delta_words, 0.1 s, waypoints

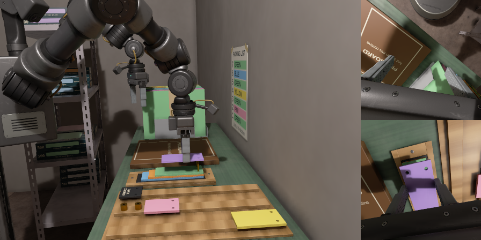R 5 268 810, 0 100 0, 5 0 -100, 57. L -176 157 1172, 0 100 0, -45 0 89, 110. Base. Camera 349, -1 20 98, 100 4 0

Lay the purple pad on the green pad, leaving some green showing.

R left 1 down 6 away 6 tipaway 0 close 10 L away 1 B500500500
